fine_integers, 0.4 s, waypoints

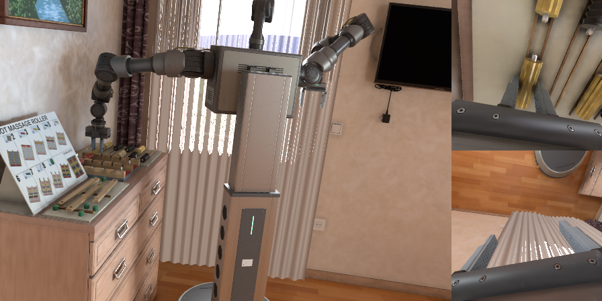R 344 -451 347, 0 0 -100, 0 100 0, 110. L 433 624 25, 0 0 -100, -34 -94 0, 27. Base. Camera -1693 612 601, 93 -28 -24, -26 -96 11
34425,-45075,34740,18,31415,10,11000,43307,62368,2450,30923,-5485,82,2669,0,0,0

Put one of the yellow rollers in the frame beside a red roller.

34486,-45108,34722,18,31414,11,11000,43307,62368,4450,30888,-5489,34,33,49,1,-9
